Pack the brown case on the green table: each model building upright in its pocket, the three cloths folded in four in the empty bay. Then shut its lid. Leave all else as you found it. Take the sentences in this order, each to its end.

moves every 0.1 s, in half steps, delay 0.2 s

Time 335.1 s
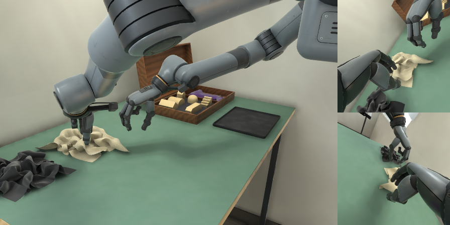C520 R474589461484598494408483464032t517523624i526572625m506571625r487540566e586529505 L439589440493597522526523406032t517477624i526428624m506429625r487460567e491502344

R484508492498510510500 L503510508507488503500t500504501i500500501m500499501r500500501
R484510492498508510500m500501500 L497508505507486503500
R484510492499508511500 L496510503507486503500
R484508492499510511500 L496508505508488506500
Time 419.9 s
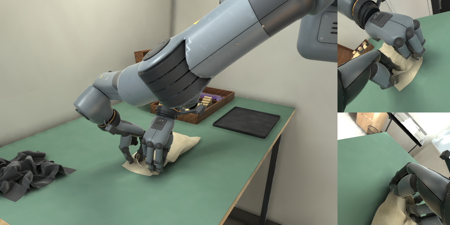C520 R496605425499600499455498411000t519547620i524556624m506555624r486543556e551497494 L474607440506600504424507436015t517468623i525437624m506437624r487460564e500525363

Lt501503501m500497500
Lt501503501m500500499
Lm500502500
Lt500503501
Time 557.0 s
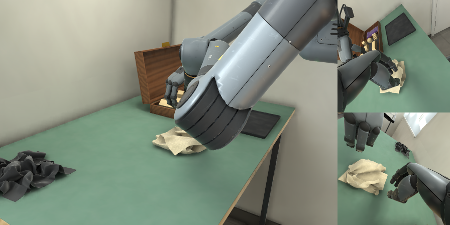C520 R509582497500600499421499438021t517528623i525566624m506565624r487540567e601487532 L523580456495599484471483406021t517472624i525435625m506434625r487460566e515538353

R498500499500504500500t500496500i500504500m500504500 L497502496500498500500
R499502497501508498500t500495500m500505500 L494502493
R498502495501510498500 L492500489502498501500
R496502494501512498500 L490498484503496499500
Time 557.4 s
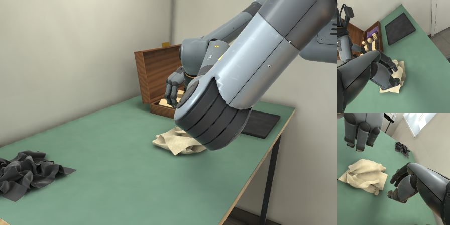C520 R509582497500600499420499439022t517527623i525566624m506566624r487540567e601487532 L523580455495599484471483406021t517472624i525435625m506434625r487460566e515538353

R494504493501516498500 L487498481504494500500
R495506491501520498500 L484500477504494500500
R495506491501520498500 L482502476505494498500
R495506491503520499500 L481500475504494497500
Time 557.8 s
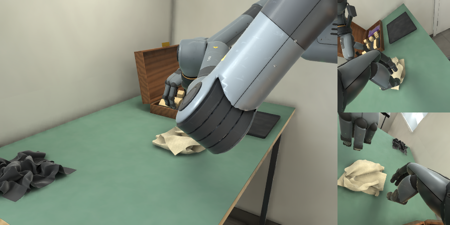C520 R508583496502600500415501447030t517523623i526570624m506570624r487540567e601488532 L521580452495599486474485405021t517472624i525435625m506434625r487460566e515537348

R494506490503520499500 L481500475503494499500
R494506490501520498500 L482500476504494500500
R495506491501520498500 L482500476504494500500
R495506491501520498500 L483500474504494500500
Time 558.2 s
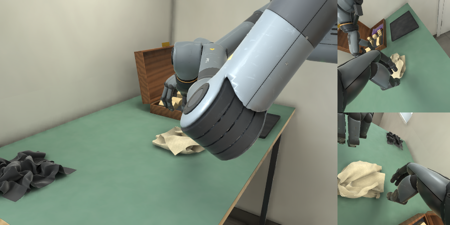C520 R507584494503600501408503461030t517523623i526570624m506570624r487540567e603494531 L516580447497599489478488403021t517472624i525435625m506434625r487460566e517535341

R494506490501522498500 L481500474504494500500
R494506490501522498500 L483502474504494497500
R495506491501520498500 L482500476505494498500
R495506491501520498500 L481500475504494500500
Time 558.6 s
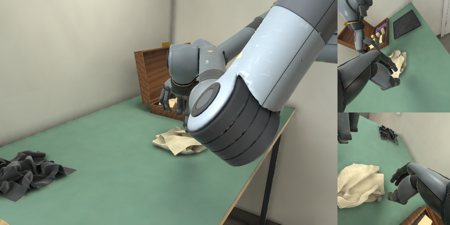C520 R506585492505600500403505477030t517523623i526570624m506570624r487540567e604500529 L513580442497600492483492402021t517472624i525435625m506434625r487460566e519533334

R495506491503520499500 L482500476504494500500
R494506490503520499500 L482500476504494500500
R494504490501520498500 L483502474503494499500
R494504490501520498500 L482500476503494499500
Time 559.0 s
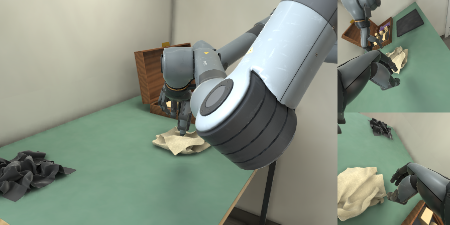C520 R505586490506600500401506492030t517523623i526570624m506570624r487540567e604506527 L509580436499600496487496401021t517472624i525435625m506434625r487460566e521531328

R494504493501518498500 L485500480503496499500
R496506494501514498500 L486500482504496500500
R497504496501510498500 L491502487
R499502497501506498500 L494500493501498498500
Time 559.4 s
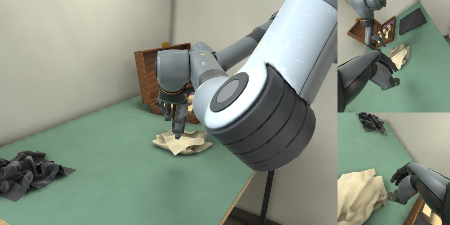C520 R503587488508600499401508507030t517523623i526570624m506570624r487540567e603511525 L505580431499600498491498400021t517472624i525435625m506434625r487460566e522528322

R500500500500504500500 L497500496
R500500500
hold
hold
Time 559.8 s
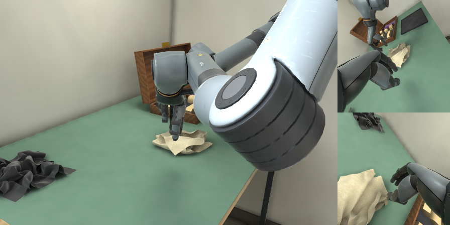C520 R503588487509600499401509513030t517523623i526570624m506570624r487540567e602512524 L504580429500600500493500400021t517472624i525435625m506434625r487460566e523526320

R503504495502498501500
R506510492501498503500
R510518487499496506500
R514524484501494507500
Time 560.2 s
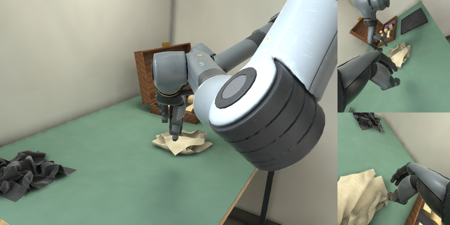C520 R503588487508600500401508512030t517523623i526570624m506570624r487540567e602513524 L504581429500600500493500400021t517472624i525435625m506434625r487460566e523526320

R517526483501494507500
R514528484501496507500e515516492
R510530487501498507500e511516492
R507530490500498504500e509518491
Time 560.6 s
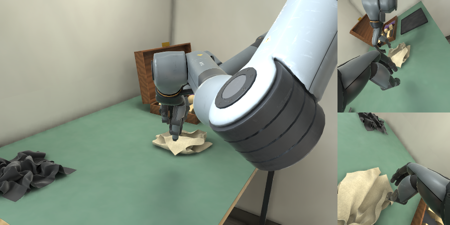C520 R506593484503600500400503509030t517523623i526570624m506570624r487540567e605516523 L504581429500600500493500400021t517472624i525435625m506434625r487460566e523526320

R504530495499498502500
R503528499
R502526501
R500518500
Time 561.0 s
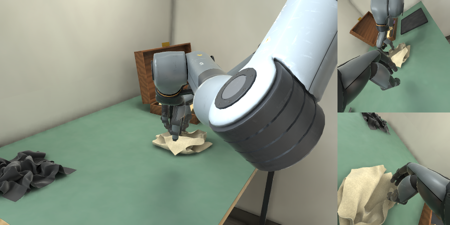C520 R507599482500600500400500508030t517523623i526570624m506570624r487540567e607520521 L504581429500600500493500400021t517472624i525435625m506434625r487460566e523526320

R500508500
hold
R500500500
hold
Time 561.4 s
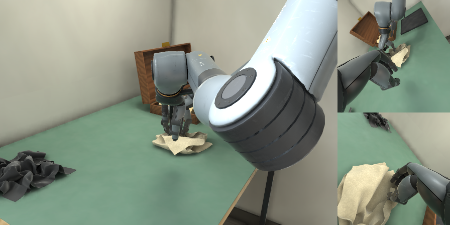C520 R507603482500600500400500508030t517523623i526570624m506570624r487540567e607522519 L504581429500600500493500400021t517472624i525435625m506434625r487460566e523526320

hold
R502500501t500502500i500499500m500498500
R504500500501500498500t500504500i500497500m500496500
R505502498m500496500
R507502499499500497500t500503500i500497500m500496500
R507502499500500496500t500503500i500497500m500495500
R506502501500500496500i500497500
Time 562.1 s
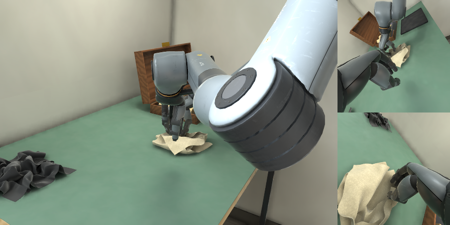C520 R508603482501600500400501508024t517527623i525567624m506566624r487540567e607522519 L504581429500600500493500400021t517472624i525435625m506434625r487460566e523526320

R507502499t500503500i500497500m500495500
R509502500499500497500t500503500i500497500m500495500
Ri500497500m500495500
R504500500499500497500t500503500i500497500m500495500
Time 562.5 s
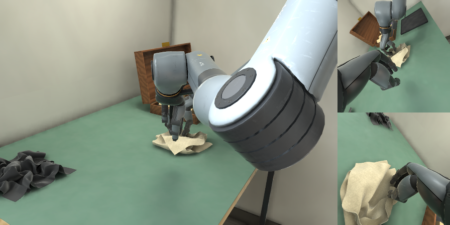C520 R509604482503600500400503508016t517530623i525563624m506561624r487540567e607521520 L504581429500600500493500400021t517472624i525435625m506434625r487460566e523526320

Rt499503500i500496500m500495500
Rt499503500m500495500
Rt500503500i500496500m500495500
Rt500503500i500496500m500495500
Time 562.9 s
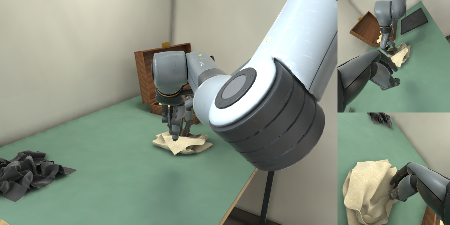C520 R510604482505600499400505508008t517533623i525559624m506555625r487540567e607521520 L504581429500600500493500400021t517472624i525435625m506434625r487460566e523526320

Rt500503500i500496500m500495500
Rt500503500i500496500m500496500
Rt500504500i500496500
Ri500496500
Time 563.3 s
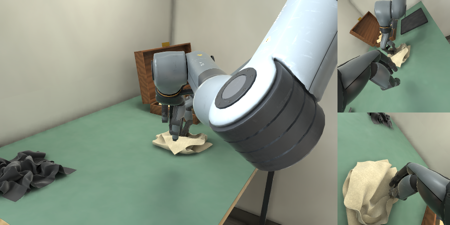C520 R510604482505600499400505508000t517537623i524555624m506549625r487540567e607521520 L504581429500600500493500400021t517472624i525435625m506434625r487460566e523526320

Rt500504501i500495500
Rt500504500i500495499
Rt500506500
Rt500506499i500498499
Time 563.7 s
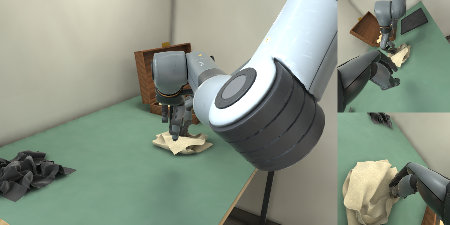C520 R510604482505600499400505508000t517539624i524551625m506548625r487540567e607521520 L504581429500600500493500400021t517472624i525435625m506434625r487460566e523526320

Rt502514495i499494498m500494497r500500498
Rt503524489i499487495m500489493r500500497
Rt504530485i499483493m500486491
R499496502r500500497
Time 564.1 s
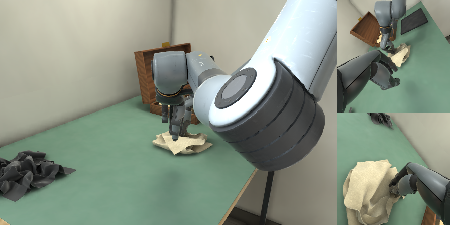C520 R510604482505600499400505508000t517542624i524552625m506548625r487540566e607521520 L504581429500600500493500400021t517472624i525435625m506434625r487460566e523526320

R499492502r500500497
R499488502r500500497
R501484503r500500497
R500480504r500500497
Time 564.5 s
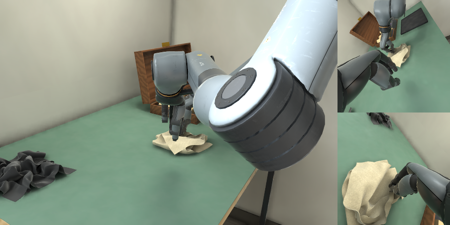C520 R510603482505600500400505508000t516543623i524551625m506546624r487540562e607520520 L504581429500600500493500400021t517472624i525435625m506434625r487460566e523526320

R500478504
R500478504501502498500r500501497
R499482506501504498500
R498486508501508498500
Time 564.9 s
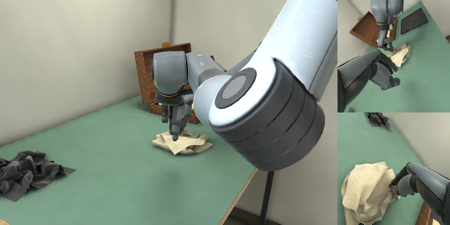C520 R510598483505600500400505508000t516543623i524551625m506546624r487540559e608518522 L504581429500600500493500400021t517472624i525435625m506434625r487460566e523526320

R499490506499510497500r500501499
R499492506499510497500r500502499
R500494509499510497500t501499500i500501499m500505500r500500503
R500496509499510497500t500498500i500502500m500506501r500499506
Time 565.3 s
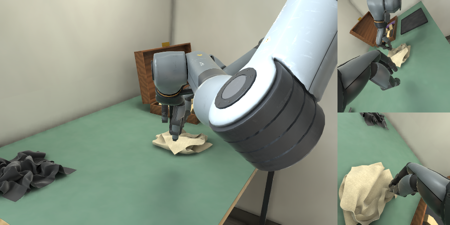C520 R510596484507600499401507514000t516543623i524551625m506546624r487542557e608517522 L504581429500600500493500400021t517472624i525435625m506434625r487460566e523526320

R500496509501510498500r500498507e496494503
R501496507501510498500t500503499i500498499m500501500r500499505
R501496507499510497500t500504498i500497499m500499499r500500501
R501496507499510497500m500498499r500500499
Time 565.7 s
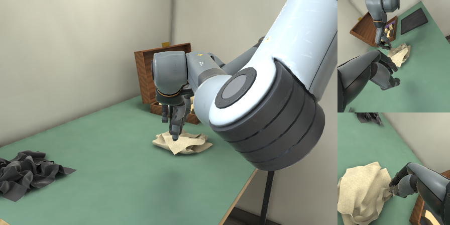C520 R510595486508600498403508521000t516541623i524553625m506552625r487541563e608517523 L504580429500600500493500400021t517472624i525435625m506434625r487460566e523526320

R501496507499510497500t500504499r500500498
R501496507499510497500
R500496509499510497500
R500494509499508497500t501504499r500500499
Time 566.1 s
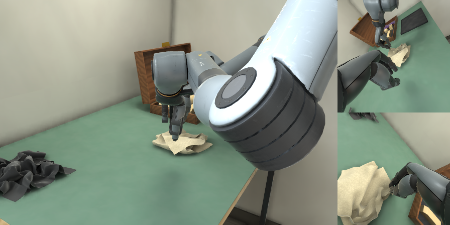C520 R511594488510599497405511528000t516542623i524553625m506551624r487541562e607516523 L504581429500600500493500400021t517472624i525435625m506434625r487460566e523526320

R499496506501508498500
R499496506501508498500
R500498504499506497500
R500498504499504497500
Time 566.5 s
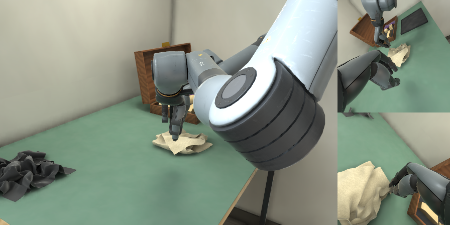C520 R511593490512599496407512535000t516542623i524553625m506551624r487541561e607516523 L504581429500600500493500400021t517472624i525435625m506434625r487460566e523526320

R501498503501504498500
Rm500498499
R500498500
hold
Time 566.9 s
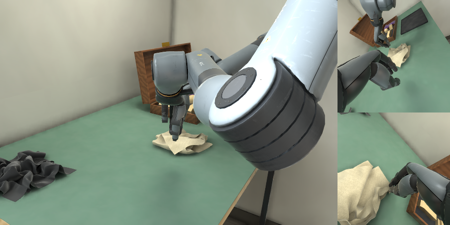C520 R511593490513599495408514538000t516542623i524553625m506551624r487541561e607516523 L504581430500600500493500400021t517472624i525435625m506434625r487460566e523526320

hold
R500502496501498503500
R498504490502494505500t500498500i500502500m500503500r500500501
R498506486501490507500t500488501i501515502m500512501r500500503
R499506484502486510500t500480501i502516501m500521502r500500505
R500506482502486510500t500482500i502516499m500517500
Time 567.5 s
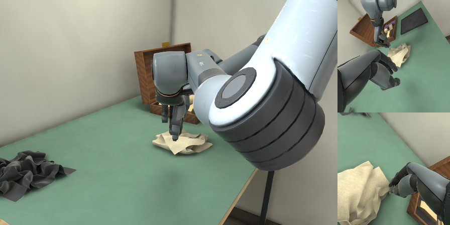C520 R510593490511599496407512536000t516542623i524553625m506551624r487541561e607517522 L504581430500600500493500400021t517472624i525435625m506434625r487460566e523526320

R500506482502486510500
R500506482502486510500m500503499
R500508482503488508500t501499500
R499506484503490508500
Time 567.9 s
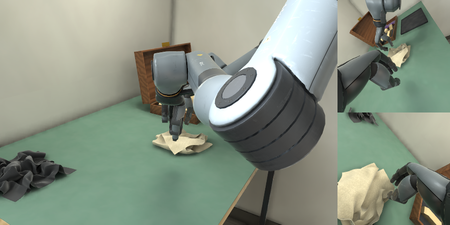C520 R510594486504600499404505527032t516523624i526571625m506571625r487541566e609518522 L504581429500600500493500400021t517472624i525435625m506434625r487460566e523526320

R499504488502492505500
hold
R500502500499498502500
R500500500
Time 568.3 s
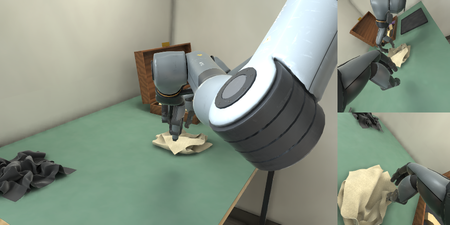C520 R509595483499600501402499519034t517522624i526572624m506572625r487541566e610520521 L504581429500600500493500400021t517472624i525435625m506434625r487460566e523526320

hold
hold
R500500500
R500504500
R500512500
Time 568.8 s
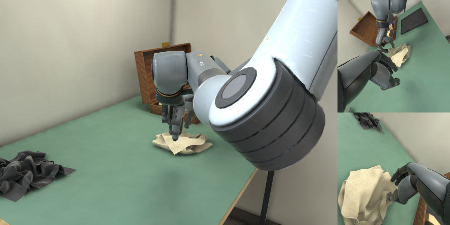C520 R509595483498600500402498518034t517522624i526572624m506572625r487541566e610520521 L504581429500600500493500400021t517472624i525435625m506434625r487460566e523526320

R500520500
R500524500
R502526501e494508495
R502526501
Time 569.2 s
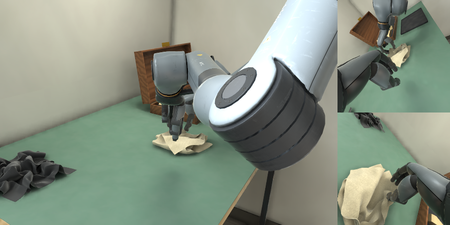C520 R509598483498600500402498518034t517522624i526572624m506572625r487541566e610521520 L504581429500600500493500400021t517472624i525435625m506434625r487460566e523526320

R500524500
R500522500
R500514500
R501506498
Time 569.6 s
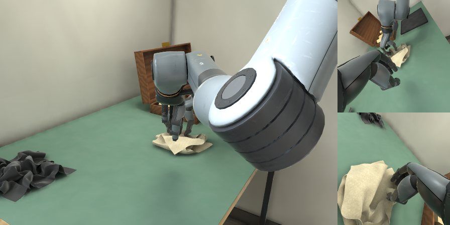C520 R509604483498600500402498518034t517522624i526572624m506572625r487541566e610523518 L504581430500600500493500400021t517472624i525435625m506434625r487460566e523526320

hold
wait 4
R499502502
hold
R500504500
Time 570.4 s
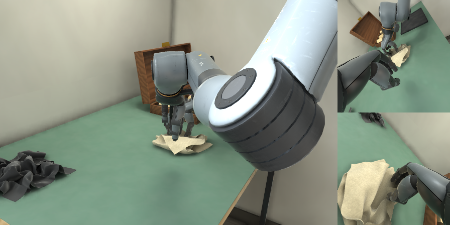C520 R509605483498600500402498518034t517522624i526572624m506572625r487541566e610524518 L504581429500600500493500400021t517472624i525435625m506434625r487460566e523526320

hold
Rt499500500
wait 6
Rt500505500i500496500m500495500
R499504502
R497504501t500505500i500496500m500495500
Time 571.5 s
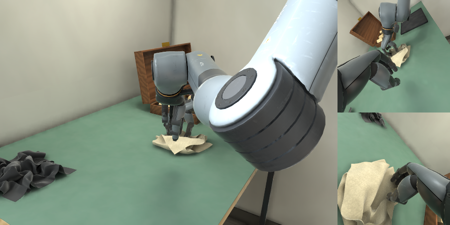C520 R509606483498600500402498518034t517522624i526572624m506572625r487541566e609525518 L504581429500600500493500400021t517472624i525435625m506434625r487460566e523526320

R495502502t500506500i500496500m500495500
R495502502i500496500m500495500
R495502502t500506500i500496500m500495500
R495504502t500506500i500495500m500495500
